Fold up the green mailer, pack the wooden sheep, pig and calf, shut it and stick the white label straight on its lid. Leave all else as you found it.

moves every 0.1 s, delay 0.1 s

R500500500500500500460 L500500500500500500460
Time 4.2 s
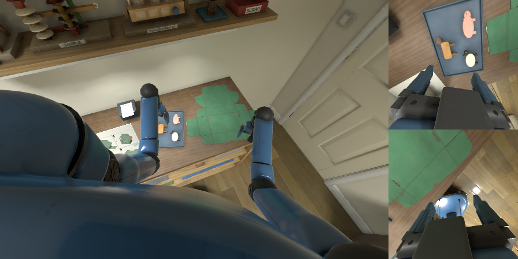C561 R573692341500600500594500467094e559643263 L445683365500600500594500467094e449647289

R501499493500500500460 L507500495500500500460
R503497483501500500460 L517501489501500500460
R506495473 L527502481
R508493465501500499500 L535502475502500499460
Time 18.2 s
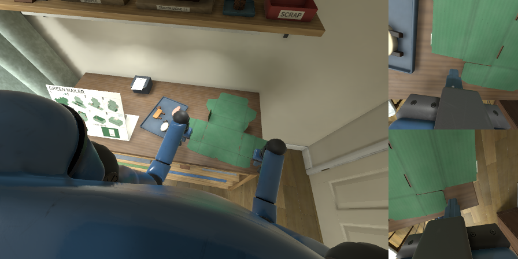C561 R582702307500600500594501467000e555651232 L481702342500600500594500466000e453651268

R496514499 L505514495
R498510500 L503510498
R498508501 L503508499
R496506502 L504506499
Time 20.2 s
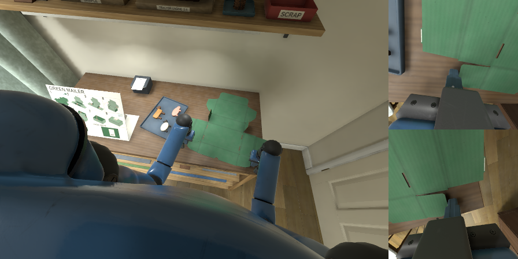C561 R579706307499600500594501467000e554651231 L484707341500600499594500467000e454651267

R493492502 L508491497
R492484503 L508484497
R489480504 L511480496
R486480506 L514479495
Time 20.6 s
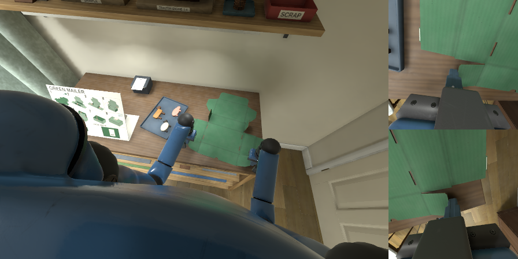C561 R576701308501600500594499467000e554651232 L487701340499600500594501467000e454651268

R482482507 L517482494
R480485508 L520486493
R476489509 L524490491
R473492510 L527492490
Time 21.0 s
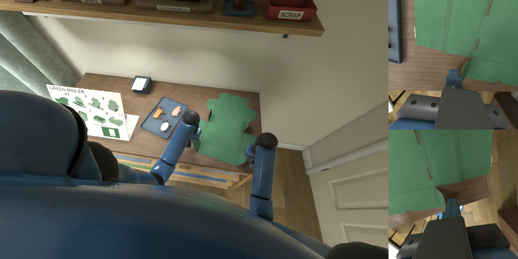C561 R570694311500600500594500467000e554651234 L494694337500600500594500467000e456651269

R472496510501500501500 L528495490500500498500
R473501509501500502500 L527501490499500497500
R475507508502500505500 L524507491498500496500
R478513508502500507500 L521512492498500494500
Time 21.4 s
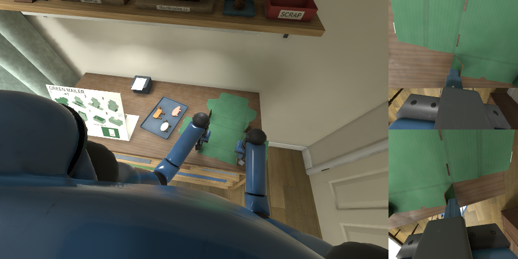C561 R558694315498600501594502467000e553651236 L506694333502600499594498467000e458651270

R483518506503500508500 L517517494497500492500
R487520505503500508500 L513521495497500492500
R492521503502500507500 L508522497498500493500
R495520502502500505500 L505520498498500495500
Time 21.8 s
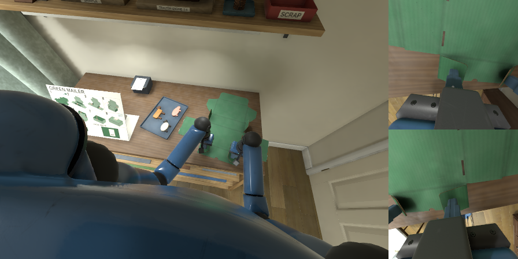C561 R550703317486599505593515467000e553651235 L513703330514599495593485467000e458651269

L502511499499500497500
R500500500 L500500500
R501488499499500497500 L499488500501500503500
R503479499498500494500 L497479501502500506500
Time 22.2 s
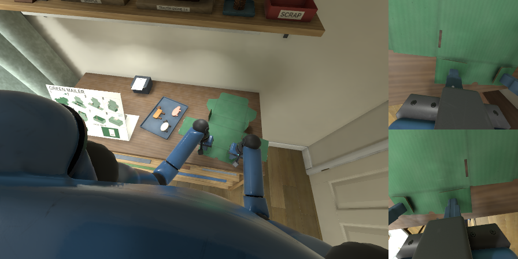C561 R550705317484599505593517467000e553651234 L514705330516599494593483467000e457651269

R511474497498500493500 L490475504503500507500
R518475493497500493500 L480476508503500508500
R521478492497500493500 L470483516502500507500
R520481492498500495500 L467492524502503505500
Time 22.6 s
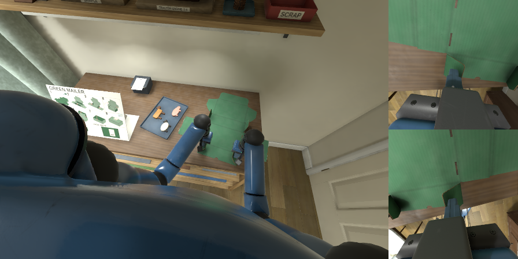C561 R555694315495600502594506467000e553651236 L507694333505600498594494467000e458651270

R514485489501500496500 L482497533503514502500
R507489485503500496500 L502500536503526498530
R500494482505500496500 L516501532503532496500
R494499481506500497500 L524501524503533495500
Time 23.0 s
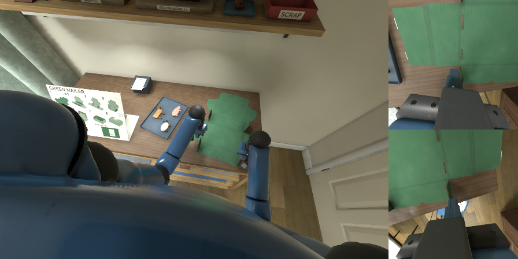C561 R561688310501600505594501467000e553651232 L503694347505600501582496443000e460650276

R492503481506500498500 L530501515503534494500
R492505483505500498500 L533502509503534494540
R494510488503500499500 L535504504504534494540
R497513494 L536505501503533494540
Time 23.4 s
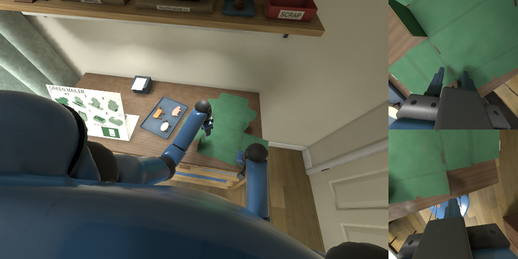C561 R557690302504599513594500467000e552652219 L516695353514599500543494410051e466647285

R499509497 L539507496503533494532
R499503499500500500500 L541508493503534494500
L540509490503533494500
R500499500 L537510490502529494500
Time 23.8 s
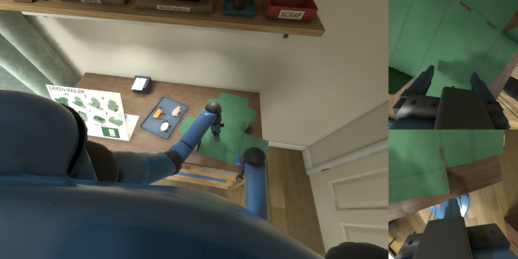C561 R557693301504599513594500467000e552651215 L533698351521598495492497400090e472644289

L525513493502520496500
L513515497501511498500
L504511499
hold
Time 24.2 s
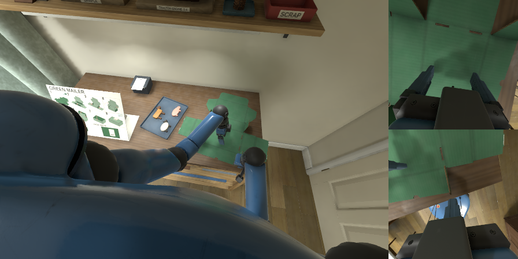C561 R557693301504599513594500467000e552651215 L543704349524597491467500406090e478641293

hold
L500499500
hold
hold
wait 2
